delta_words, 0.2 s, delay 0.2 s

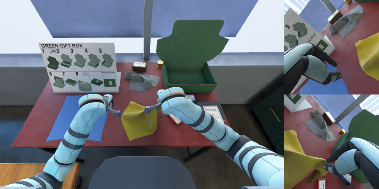R 81 497 303, 0 100 0, 0 0 100, 0, tips 13 33 103, 14 46 104, 6 38 52. L -149 534 305, 1 100 1, 1 1 -100, 7, tips 12 -25 104, 15 -53 107, 6 -36 60. Base. Head 0 52. Camera 1464, 0 81 58, 100 0 0

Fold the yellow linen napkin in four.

Rt501506498i501495498m500500500 L right 23 down 50 away 5 tipaway 0 open 14t500509500i498490499m500499502 B500500500
